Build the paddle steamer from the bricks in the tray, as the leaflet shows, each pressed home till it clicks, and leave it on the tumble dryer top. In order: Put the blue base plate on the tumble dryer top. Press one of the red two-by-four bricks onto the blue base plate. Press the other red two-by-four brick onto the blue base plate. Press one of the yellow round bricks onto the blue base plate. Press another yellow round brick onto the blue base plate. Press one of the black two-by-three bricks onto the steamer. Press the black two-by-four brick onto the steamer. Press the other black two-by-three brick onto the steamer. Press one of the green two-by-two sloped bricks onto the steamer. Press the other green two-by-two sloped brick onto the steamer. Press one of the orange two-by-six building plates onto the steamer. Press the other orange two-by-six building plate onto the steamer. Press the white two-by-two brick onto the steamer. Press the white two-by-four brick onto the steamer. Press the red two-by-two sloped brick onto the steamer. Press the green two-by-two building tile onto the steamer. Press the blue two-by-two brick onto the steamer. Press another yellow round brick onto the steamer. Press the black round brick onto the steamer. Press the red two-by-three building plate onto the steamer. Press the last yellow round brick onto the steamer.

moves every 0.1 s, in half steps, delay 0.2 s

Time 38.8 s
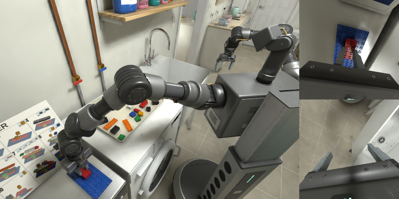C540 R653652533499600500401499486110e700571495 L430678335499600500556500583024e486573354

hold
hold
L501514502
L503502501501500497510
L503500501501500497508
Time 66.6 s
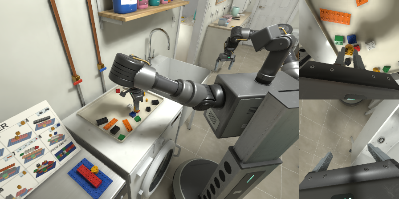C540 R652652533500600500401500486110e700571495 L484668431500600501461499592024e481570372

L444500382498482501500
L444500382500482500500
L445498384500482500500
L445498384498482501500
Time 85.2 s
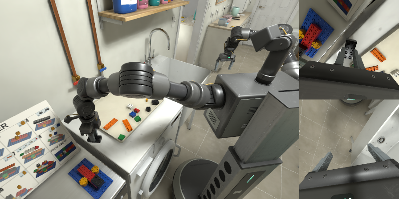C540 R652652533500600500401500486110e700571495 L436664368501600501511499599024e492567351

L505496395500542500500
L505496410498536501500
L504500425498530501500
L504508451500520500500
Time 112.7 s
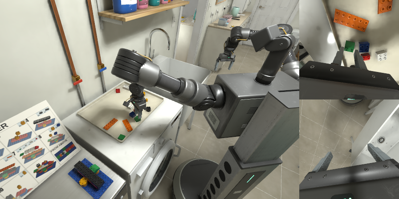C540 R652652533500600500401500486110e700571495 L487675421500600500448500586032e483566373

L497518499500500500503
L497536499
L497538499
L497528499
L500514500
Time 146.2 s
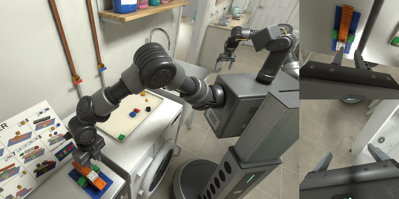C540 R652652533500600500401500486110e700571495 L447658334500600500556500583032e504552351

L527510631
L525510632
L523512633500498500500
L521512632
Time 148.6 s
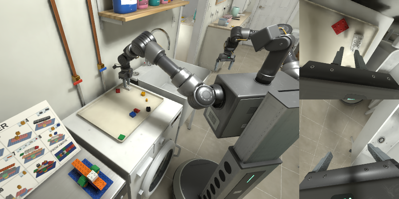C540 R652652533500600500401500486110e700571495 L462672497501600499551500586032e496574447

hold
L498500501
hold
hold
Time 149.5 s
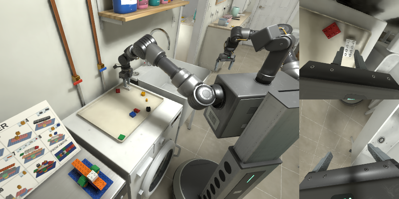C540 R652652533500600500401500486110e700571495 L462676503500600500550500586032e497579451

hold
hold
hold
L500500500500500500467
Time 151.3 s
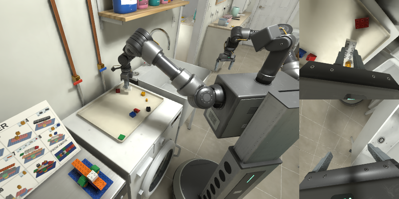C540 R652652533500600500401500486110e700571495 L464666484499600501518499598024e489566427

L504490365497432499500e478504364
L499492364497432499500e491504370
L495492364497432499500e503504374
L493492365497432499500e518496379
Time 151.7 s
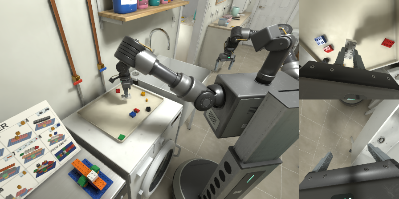C540 R652652533500600500401500486110e700571495 L466664456500600501471499596024e481566398

L489492366497432499500
L484490364498430501500
L480490364498430501500
L477490367497432499500
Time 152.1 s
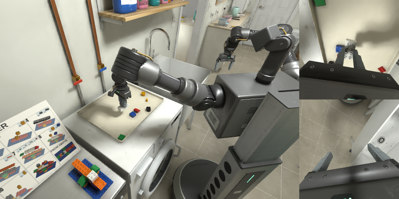C540 R652652533500600500401500486110e700571495 L464662425500600501425500566024e484565372

L472490371497432499500
L469490370498432501500
L466490372498432501500
L464490372500432500500
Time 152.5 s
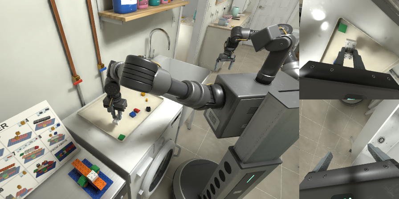C540 R652652533500600500401500486110e700571495 L460660401501600500404500528024e493563352

L460490374500434500500
L455492376498436501500
L453492377498434501500
L452492381498436501500
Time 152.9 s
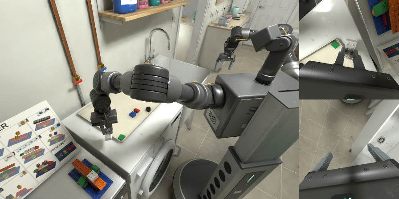C540 R652652533500600500401500486110e700571495 L451658371501600501404501472024e501564341

L452494390498440501500
L456496406498450501500
L461500425498460501500
L474508450498472501500
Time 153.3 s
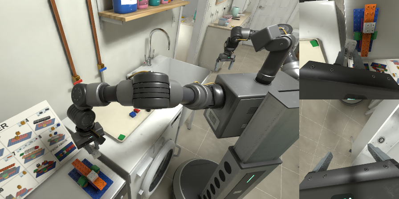C540 R652652533500600500401500486110e700571495 L441656346500600501427501432024e501567337

L484518472498484501500
L493514488
L499506496500498500500
hold
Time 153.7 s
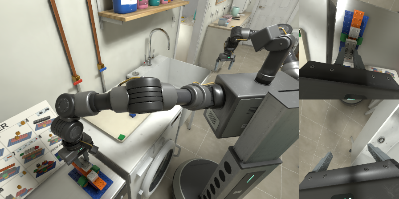C540 R652652533500600500401500486110e700571495 L435658334500600500443500418024e497572338

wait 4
L500500500
hold
hold
L499502498500502500500
L499506496498504501500
L499514496
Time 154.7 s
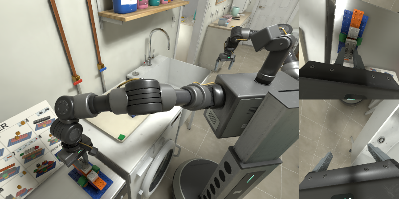C540 R652652533500600500401500486110e700571495 L435659333500600500444500417024e496573338

L500522500
L502522499
L504518499
L502514499
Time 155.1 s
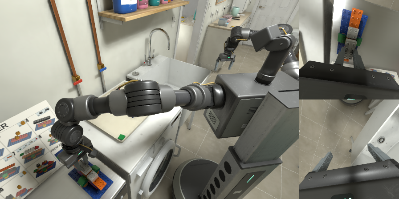C540 R652652533500600500401500486110e700571495 L435662333500600499443499418024e496574338

L502510499
L500508500
L500510500
L500516500
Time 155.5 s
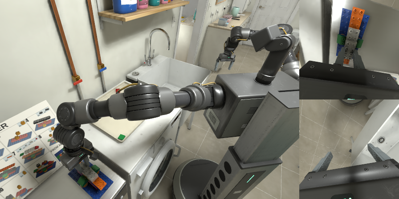C540 R652652533500600500401500486110e700571495 L435665333500600499443499418024e496576337

L500520500
L500528500
L500534500501500497500
L500530500
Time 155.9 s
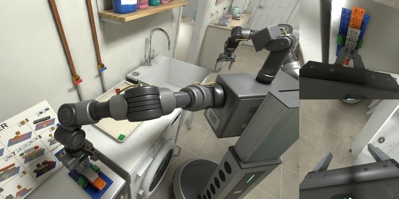C540 R652652533499600500401499486110e700571495 L435666333499600499443499418024e496577336

hold
hold
L500514500
L500502500501500497510
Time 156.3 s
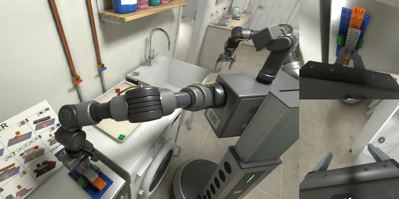C540 R653652533499600500401499486110e700571495 L435667333499600500443499418024e496578336

L500500500501500497508
hold
L503500501
L503494501
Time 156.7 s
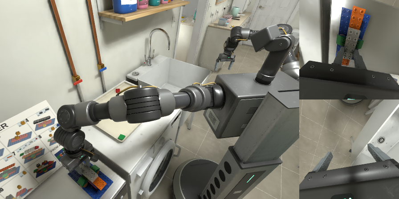C540 R652652533500600500401500486110e700571495 L435667332499600500443500418030e496577336

L500466500
L503440507500504500500
L523452547500520500500
L542484589500538500500
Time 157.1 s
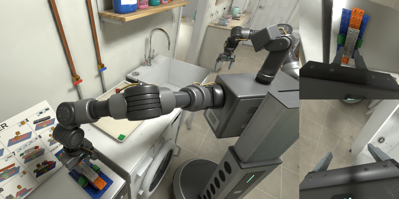C540 R651652533500600500401500486110e700571495 L435663333500600500443500418032e496576336

L552506613500546500500
L552514619500548500507
L552518619500550500500e500486511
L553518621502550499500e490488519
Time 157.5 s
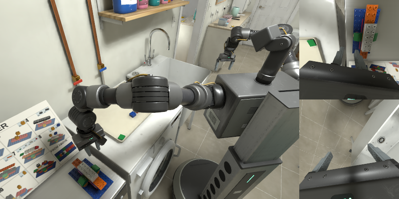C540 R652652533500600500401500486110e700571495 L444659351500600499423499436032e501569336

L554518618502550499500
L555516620502550499500
L554516618501550497500
L554518618501548497500
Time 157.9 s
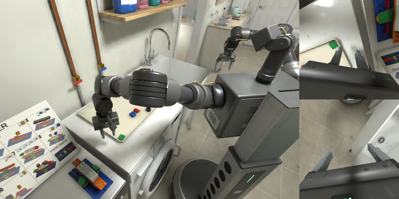C540 R652652533500600500401500486110e700570495 L453663373499600500407499463039e500566340

L553518621500548500500
L552518619500550500500
L553516617502550499500
L553516617502548499500
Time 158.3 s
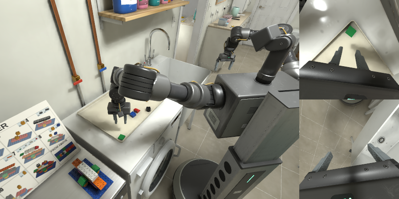C540 R652652533500600500401500486110e700571495 L466666401499600499400499503039e491567350

L551516611502546499500
L546516604502544499500
L541514591500538500500e465530585
L534514575500530500500e477516578
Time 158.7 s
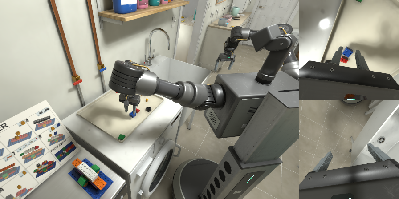C540 R652652533500600500401500486110e700571495 L476669422500600500406500533039e481574367

L525518550502520499500e486518557
L515520531502512499500
L505516513
hold
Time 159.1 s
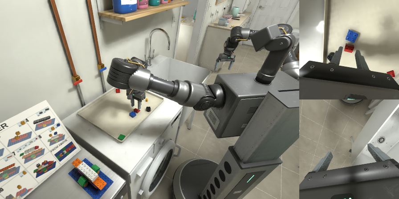C540 R652652533500600500401500486110e700571495 L484674439500600500416500555039e475579383

hold
hold
hold
hold
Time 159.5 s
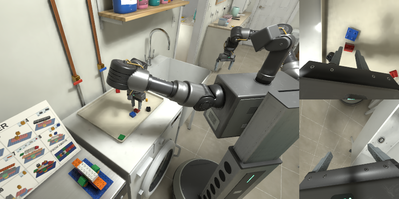C540 R652652533500600500401500486110e700571495 L484675440500600500417500556039e474581384

L501520502
L503538501500502500500
L502538499
L500526500
L500512500
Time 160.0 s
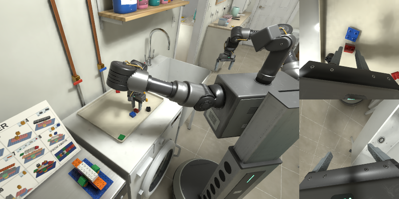C540 R652652533500600500401500486110e700571495 L484679440500600500417500556039e473584386

hold
L500500500
L500500500500500500460
hold
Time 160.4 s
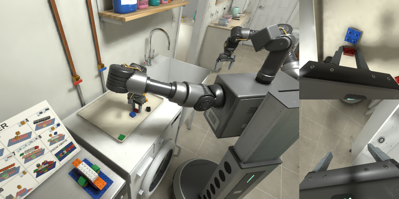C540 R652652533500600500401500486110e700571495 L484682440500600500417500556039e472587386

hold
hold
hold
hold
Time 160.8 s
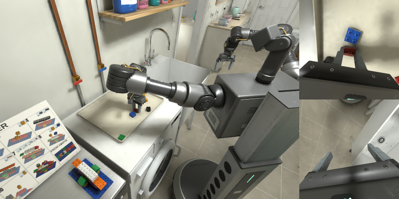C540 R652652533500600500401500486110e700571495 L484682440500600500417500556030e472587386

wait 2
L500466500
L498436494500496500500
L480434461500482500500e533430452
L458452422500466500500e540436423
L442468398500456500500e544448405
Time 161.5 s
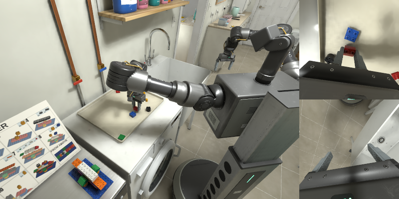C540 R651652533500600500401500486110e700571495 L484678440500600500417500556030e474582384

L436482390499452498500e545460409
L435488386499452498500
L436486388498450501500
L435484386498450501500
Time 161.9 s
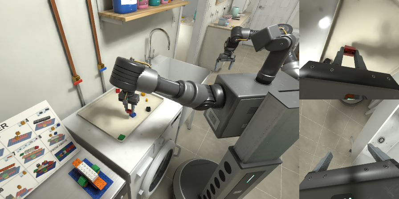C540 R652652533500600500401500486110e700571495 L473668421500600501404500529030e483570366

L437484387498450501500
L435486386498450501500
L434486389498450501500
L434486389498450501500
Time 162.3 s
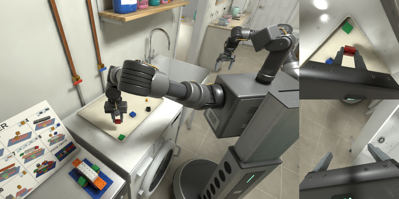C540 R652652533500600500401500486110e700571495 L459665397501600500400501493030e491566352

L436484388498450501500
L436486388498452501500
L436486388501452502500
L437490392499452503500
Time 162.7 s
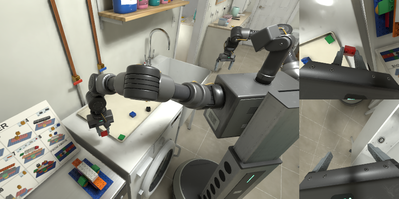C540 R652652533500600500401500486110e700571495 L445663373501600500409501458030e495566346

L443494400498454501500
L451498416498462501500
L457500431498470501500
L470510452498478501500
